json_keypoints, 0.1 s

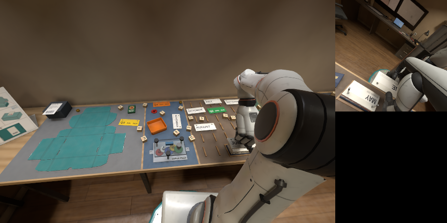R 366 -201 904, -1 -2 -100, -99 -10 1, 29, tips 23 32 156, 23 102 158, 9 64 89, -14 61 79, -31 59 72. Base. Camera 22 159 1433, 72 2 -69, 3 -100 0
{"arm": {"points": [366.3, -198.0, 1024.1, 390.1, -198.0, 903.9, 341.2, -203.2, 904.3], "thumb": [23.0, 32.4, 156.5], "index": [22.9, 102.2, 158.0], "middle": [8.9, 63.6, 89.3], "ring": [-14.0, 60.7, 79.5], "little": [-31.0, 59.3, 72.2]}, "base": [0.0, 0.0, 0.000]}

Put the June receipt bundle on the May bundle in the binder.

{"arm": {"points": [386.2, -211.0, 1006.5, 401.4, -216.1, 886.3, 367.6, -219.6, 887.0], "thumb": [22.7, 40.4, 153.7], "index": [23.6, 95.7, 155.9], "middle": [8.9, 63.6, 89.6], "ring": [-14.3, 60.7, 79.5], "little": [-30.4, 59.3, 72.1]}}
